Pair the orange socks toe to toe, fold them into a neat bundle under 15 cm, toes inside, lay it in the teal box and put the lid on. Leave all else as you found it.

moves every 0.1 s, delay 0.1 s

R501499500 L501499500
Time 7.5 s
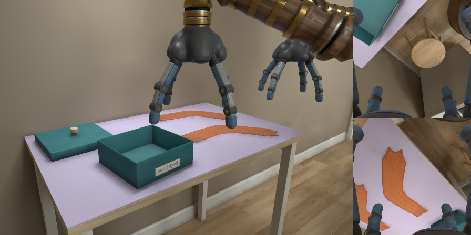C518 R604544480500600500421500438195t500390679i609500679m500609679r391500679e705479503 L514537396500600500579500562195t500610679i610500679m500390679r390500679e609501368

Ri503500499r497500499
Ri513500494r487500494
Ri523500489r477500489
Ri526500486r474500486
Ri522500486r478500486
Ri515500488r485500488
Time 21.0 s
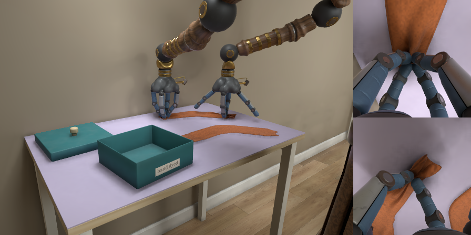C518 R562586548500600500459500409000t500491680i645500658m500511680r355500658e656473535 L490585542500600500598500478005t500511680i512499680m499487680r486499680e533480453

Rt500524483i492500506m500465474r508500506
Rt500524484i492500506r508500506
R501500499i492500506r508500506 L502499498
R502493497i492500505r508500505 L503491496
R504484495i492500505r508500505 L504481493500499500500
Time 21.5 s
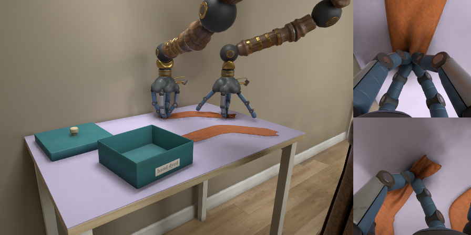C518 R562585548500600500459500409000t500492679i634500667m500510679r366500667e656473535 L491585542500600500598500478005t500511680i512499680m499487680r487499680e534481453

R505474492500499500500i492500505r508500505 L506472489
R508471488i492500505r508500505 L509470483500499500500
R513475480500499500500i491500505r509500505 L514477474
R516483474i491500504r509500504 L517487468
R516492474i493500503r507500503 L517495469
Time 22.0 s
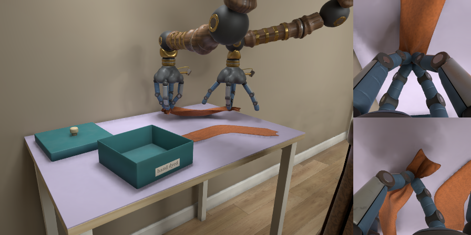C518 R566573541500600500461500408000t500492679i622500674m500510679r378500674e666472537 L496572533500600501598500480005t500511680i512499680m499487680r487499680e540489440

R514498477i495500502r505500502 L514498474
R510500482e506501498 L511500480
R506500488 L507501486
R503500495 L503500493
R502500498 L501500497
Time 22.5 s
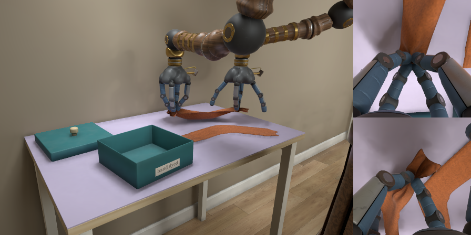C518 R572572531500600500461500408000t500492679i616500677m500510679r384500677e673474534 L502572522500600500598500480005t500511680i512499680m499487680r487499680e548495428

R501499499
hold
hold
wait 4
R504499494500499500500 L504499493500499500500
R508499487500498500500 L508499485500498500500
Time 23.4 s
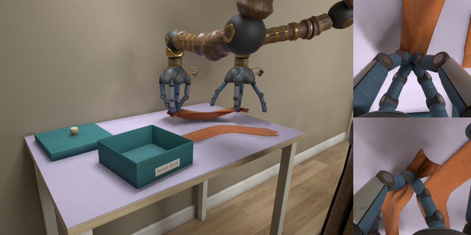C518 R572572531500600500461500408000t500492679i616500677m500510679r384500677e673474534 L502572522500600500598500480005t500511680i512499680m499487680r487499680e548495428

R511499481500497500500 L512499478500498500500
R514498477500497500500 L514499474500497500500
R516498475500496500500 L515499471500496500500
R516499474500496499500 L516499469500496500500
R516501474500496499500 L517500469500496500500
